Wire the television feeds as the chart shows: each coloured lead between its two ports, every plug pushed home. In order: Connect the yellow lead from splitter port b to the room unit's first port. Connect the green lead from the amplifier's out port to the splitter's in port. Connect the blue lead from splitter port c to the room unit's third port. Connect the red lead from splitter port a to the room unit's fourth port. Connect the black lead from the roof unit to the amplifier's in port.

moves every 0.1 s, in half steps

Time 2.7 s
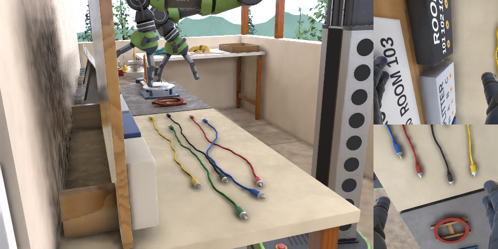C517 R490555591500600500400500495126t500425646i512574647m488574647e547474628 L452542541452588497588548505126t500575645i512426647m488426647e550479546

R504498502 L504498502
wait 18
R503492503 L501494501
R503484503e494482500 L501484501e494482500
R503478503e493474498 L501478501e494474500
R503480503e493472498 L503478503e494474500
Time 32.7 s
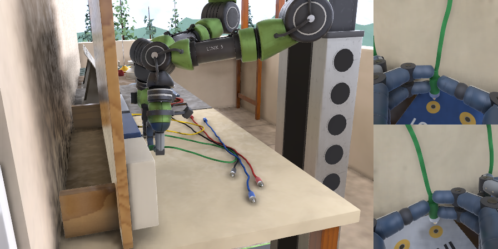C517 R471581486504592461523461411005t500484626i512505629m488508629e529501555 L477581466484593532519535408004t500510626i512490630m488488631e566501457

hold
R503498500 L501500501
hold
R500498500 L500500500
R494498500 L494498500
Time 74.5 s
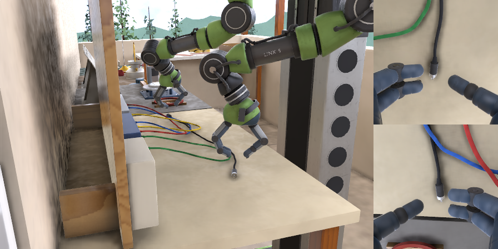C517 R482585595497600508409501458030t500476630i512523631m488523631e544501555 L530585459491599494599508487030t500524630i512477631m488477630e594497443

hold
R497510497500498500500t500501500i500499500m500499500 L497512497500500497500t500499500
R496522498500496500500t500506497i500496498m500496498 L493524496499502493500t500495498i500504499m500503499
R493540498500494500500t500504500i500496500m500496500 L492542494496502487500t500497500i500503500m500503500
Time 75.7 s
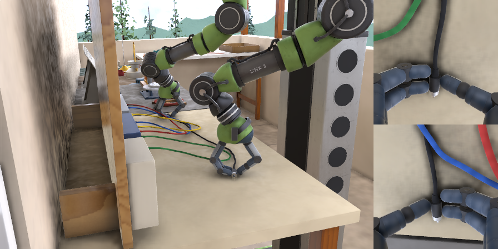C517 R481597595497600508411501454012t500485629i512514631m488514631e539501557 L528597458500600491599499485011t500514629i512486630m488485631e584500447

R500504500t500505500i500495500m500495500 L500504500t500496501i500505501m500504501
Rt500500501i500495500m500499500 Lt500501501i500505500m500499500
Rt500502499i500498499m500497499 Lt500497498i500502498m500503498
Rt500509494i500493496m500492495 Lt500491494i500506496m500508495
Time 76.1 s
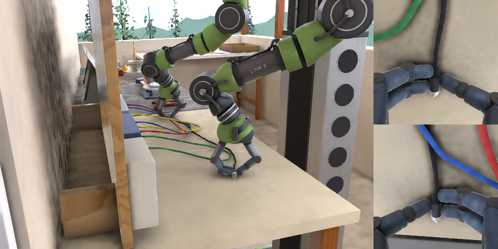C517 R480597595497600508411501454008t500487629i512511631m488513631e538501557 L528597458500600492599499485008t500513629i512489630m488486631e584500447

Rt500516490i500489493m500487493 Lt500485489i500510493m500513493
Rt500517489i500487493m500486492 Lt500484489i500512493m500513493
hold
Lt500486491
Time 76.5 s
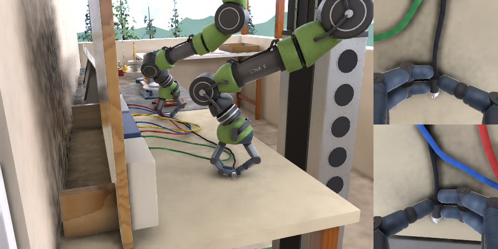C517 R480597595497600508411501454005t500489627i512511630m488512630e538501557 L528597458500600492599499485005t500510627i512489629m488487630e584500447

hold
hold
R513494493 L493492498
R526484486 L483482494
R546468467 L459464486501502507500
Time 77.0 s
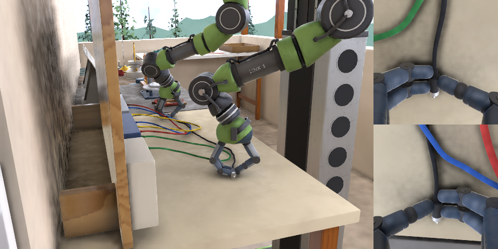C517 R482597594497600508411501454005t500490627i512511630m488512631e540501557 L527597458500600491599499485005t500510627i512489630m488487630e583500447

R562456449 L440452477503506511500
R581458423 L430450470502514514500
R593466403 L430458467504520513500
R599478389 L437468466504526510500
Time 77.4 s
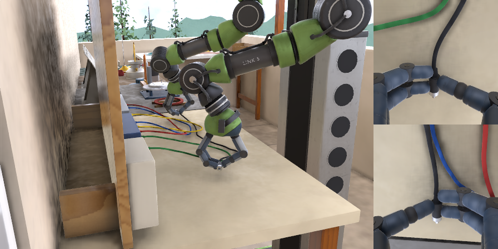C517 R492591584497600509411501454005t500490627i512511631m488512631e554500554 L517590454493600493598505479005t500510627i512489630m488487630e582500449

R600484382 L447474468503528506500
R599488381 L453478468503528503500
R599490381 L460480469503526500500
R596490386496494501500 L464484471503526500500
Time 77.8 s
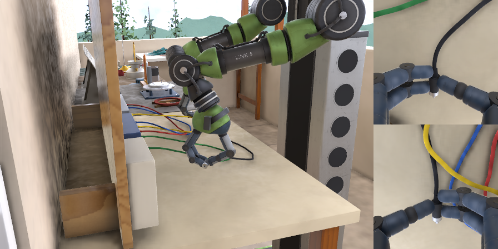C517 R507588566496600509411501454005t500490627i512511631m488512631e570495562 L509586449490599497593508465005t500510627i512489630m488487630e579500450

R592490393494488503500 L470486471501524499500
R586490399491480503500 L472486471503526500500
R579490403490474501500 L474486472503526503500
R575490401490468501500 L475486471504528504500
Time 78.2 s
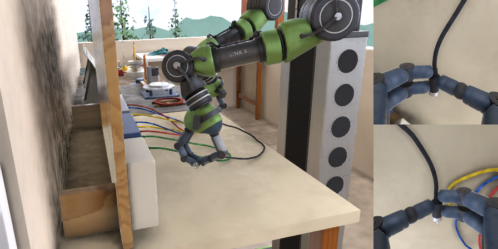C517 R520587550494600507415498447005t500490627i512511631m488512631e569492583 L504584444490600500588509453005t500510627i512489630m488487630e577501451

R568488394487462501500 L478486468506530506500
R562486386486456502500 L477486464507534507500
R551484380484452504500 L478486463508536509500
R540484376483448505500 L480486461507536510500
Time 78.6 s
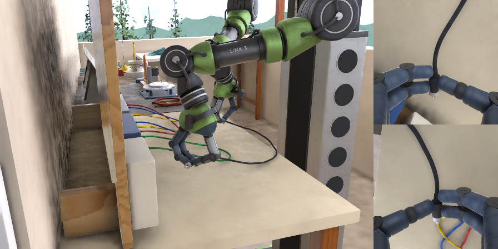C517 R529585533491600499429493430005t500490627i512511631m488512631e551493594 L501582440487599506578514439005t500510627i512489630m488487630e577501452

R526484376483448505500 L484488463505536509500
R514484376482448504500 L485488464505534509500
R504486377484448504500 L487490466505532509500
R494486378484446504500 L487492466505532509500
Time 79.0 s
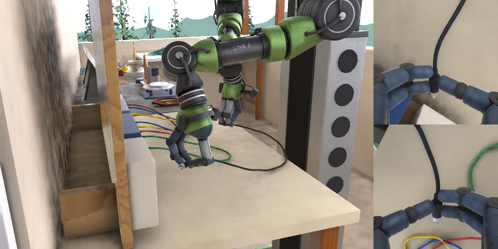C517 R532582514490599488451485414005t500490627i512511631m488513631e540497587 L498580434485598512565519427005t500510627i512489630m488487630e578501453

R485488377486446505500 L488492467505532509500
R473488376484448507500 L488494467507532507500
R463490375484448507500 L489494469507530507500
R455490374484448507500 L489496469507530507500
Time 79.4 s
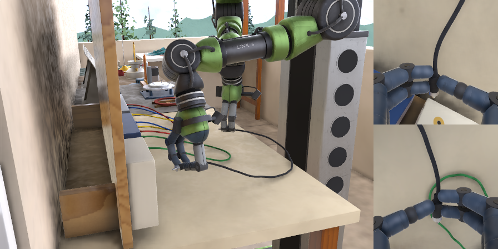C517 R528581495492597478477476406005t500490627i512511631m488513631e538500574 L496579429484597519551525418005t500510627i512489630m488487630e577501454

R442492373484448507500 L489498469504530507500
R432492371486450508500 L489498469504528507500
R421496371486452508500 L491500470504526507500
R412496376487454507500 L491502470504526507500
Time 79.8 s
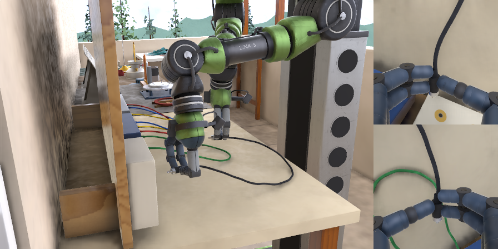C517 R519580475496595468504469405005t500490627i512511631m488513631e536501558 L494579424483596524537529412005t500510627i512489630m488487630e576501455

R404500382487458507500 L491504473504524507500
R397500386489462505500 L491506476503522506500
R392504393490468507500 L492506477503518506500
R389504398491474505500 L492506480501516504500
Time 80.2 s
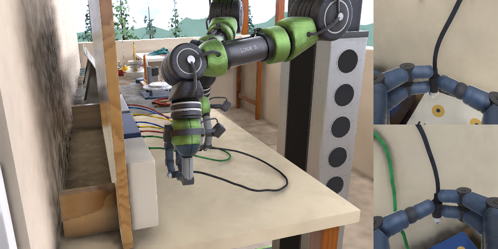C517 R504580456502593463525463410005t500490627i512511631m488513631e531500541 L492580420484594529525532409005t500510627i512489630m488487630e574501455

R396506414 L492506483
R406504427 L493506487
R426504446 L495506491500502500500
R443502460 L497504494
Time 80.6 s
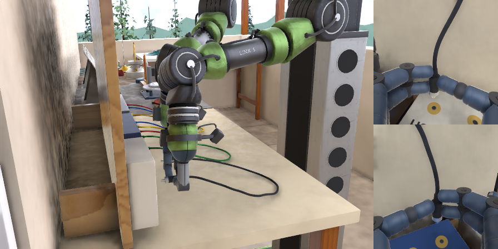C517 R489582443503592461531461413005t500490627i512511631m488513631e523495526 L491581418484594530520533408005t500510627i512489630m488487630e572501454

R465502478
L500500500
hold
hold
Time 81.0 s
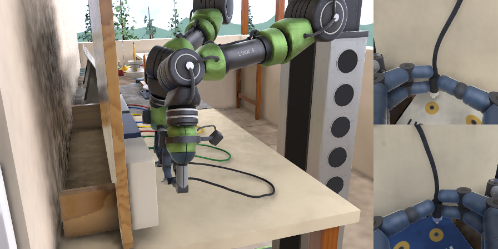C517 R485582440503592461531462413005t500490627i512511631m488513631e520493521 L491582417484594530520533408005t500510627i512489630m488487630e571501454

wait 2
R501498501
L501498504
R501498504
hold
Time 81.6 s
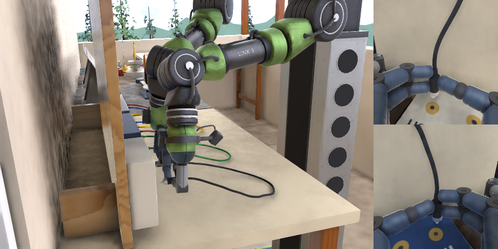C517 R484582440503592460531462413005t500490627i512511631m488513631e520493521 L491582417484594530520533408005t500510627i512489630m488487630e571501454

L501498504
hold
hold
R501498501500498500500
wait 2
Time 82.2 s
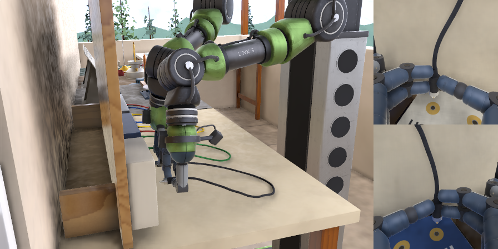C517 R484582440503592461532462413005t500490627i512511631m488513631e520493521 L491582417484594530520533408005t500510627i512489630m488487630e571501454

hold
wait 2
R491496503 L492496500501500499500
R483494502500498497500 L483496497
R477494502 L476496495501502499500
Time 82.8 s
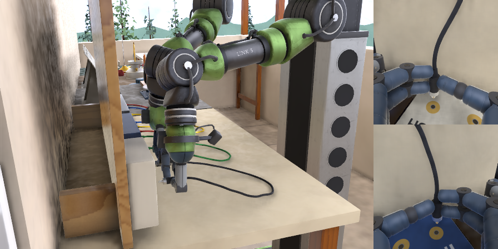C517 R484582440504592461532462413005t500490627i512511631m488513631e520492521 L490581417484594530520533408005t500510627i512489630m488487630e570501454

R477494499 L479498495
R483496500500500497500 L480498497
R486496500 L486498497
R487498498 L489498500
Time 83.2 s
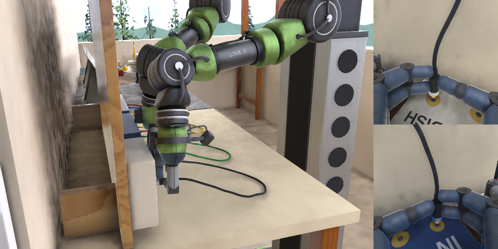C517 R480581440505592461532461414005t500490627i512511631m488513631e518491519 L486581416485594531520534408005t500510627i512489630m488487630e567501452

R489498500 L489498500
R489498500 L487498498
R487498498 L486498497
R483498497 L484498498
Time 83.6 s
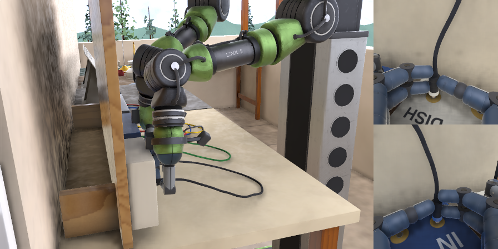C517 R479581440506592461532461413005t500490627i512511631m488513631e517490518 L485581416485594531520534408005t500510627i512489630m488487630e565501451

R480498497 L482496498
R479498495 L480496497
R476498495 L476496495
R475498494 L473496495
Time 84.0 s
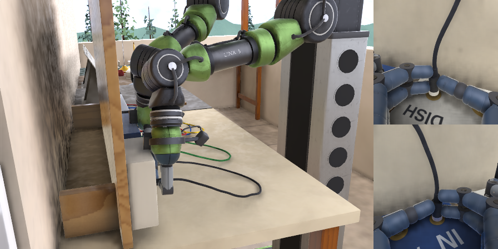C517 R477581439506592461532461413005t500490627i512511631m488513631e515489517 L484581415485594531520534408005t500510626i512489630m488487630e563501450

R475498494 L472496494
R476496495 L476498495
hold
hold
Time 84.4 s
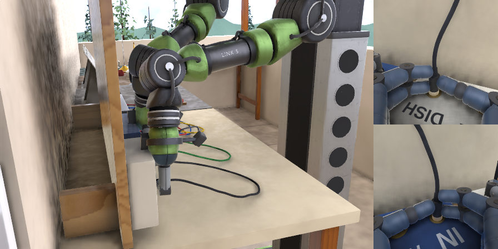C517 R477581439506592461532461413005t500490627i512511631m488513631e514489516 L483581415485594531520534408005t500510626i512488630m488487631e562501450

hold
R486498497 L486496497
R492498500 L494496500
R497498500 L499496501
